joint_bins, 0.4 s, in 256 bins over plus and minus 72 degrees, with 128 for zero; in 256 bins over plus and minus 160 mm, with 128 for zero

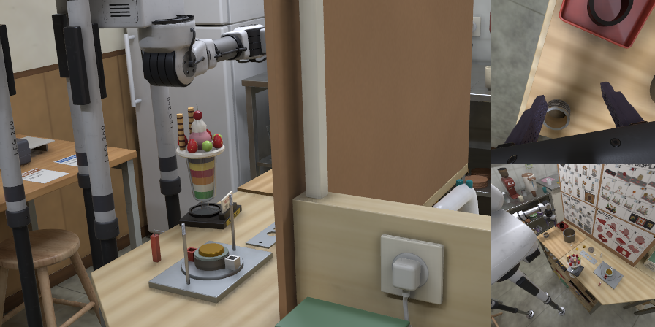R joints -86 90 85 108 89 96 134, 642 260 104, -1 1 -100, 42 -91 -1, 71. Torso joints 665. Base. Camera 1065 -1463 551, -39 87 -29, 92 39 -6

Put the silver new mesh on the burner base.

107 126 128 145 129 128 119 164 128 128 128 128
